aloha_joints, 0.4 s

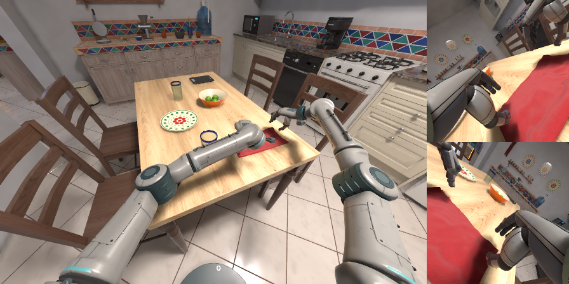R joints 84 42 109 34 -47 -68 -35, 749 -366 76, 22 14 -96, 80 54 26, 50, tips 15 15 122, 21 80 123, 4 80 123, -13 80 119, -28 82 106. L joints 78 -7 103 63 -7 84 -134, 674 -179 73, 39 -3 -92, -92 6 -39, 50, tips 15 -15 122, 21 -80 123, 4 -80 123, -13 -80 119, -28 -81 106. Torso joints 649. Camera 133 -3 540, 73 -3 -69, -4 -100 0
[1.356, -0.115, 1.794, 1.102, -0.116, 1.468, -2.339, 0.54, 0.015, -0.015, 0.122, 0.021, -0.080, 0.123, 0.004, -0.080, 0.123, -0.013, -0.080, 0.119, -0.028, -0.081, 0.106, 1.462, 0.731, 1.902, 0.592, -0.819, -1.185, -0.609, 0.54, 0.015, 0.015, 0.122, 0.021, 0.080, 0.123, 0.004, 0.080, 0.123, -0.013, 0.080, 0.119, -0.028, 0.082, 0.106, 0.649]

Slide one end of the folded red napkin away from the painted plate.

[1.356, -0.114, 1.770, 1.127, -0.155, 1.475, -2.304, 0.54, 0.015, -0.015, 0.122, 0.021, -0.080, 0.123, 0.004, -0.080, 0.123, -0.013, -0.081, 0.119, -0.028, -0.081, 0.106, 1.463, 0.718, 1.921, 0.557, -0.778, -1.240, -0.648, 0.54, 0.015, 0.015, 0.122, 0.021, 0.080, 0.123, 0.004, 0.080, 0.123, -0.013, 0.080, 0.119, -0.028, 0.082, 0.106, 0.649]
